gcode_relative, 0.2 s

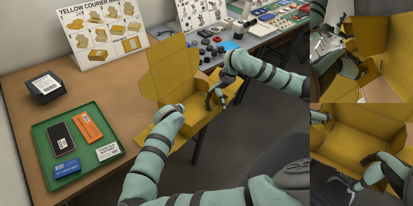R 435 -62 40, -61 37 -70, 77 9 -63, 70, tips 13 -3 105, 18 80 106, 5 78 105. L 517 111 53, 72 -1 -70, 1 100 -1, 0, tips 15 -33 103, 18 -42 106, 6 -42 104. Base. Camera 117 458 647, 57 -40 -72, -57 -82 0

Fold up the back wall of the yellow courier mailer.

T1 G91 G1 X0.0 Y0.0 Z0.0 A0.0 B0.0 C0.0 S69.3
T2 G91 G1 X-0.4 Y0.0 Z-0.2 A-0.1 B0.0 C0.6 S0.0
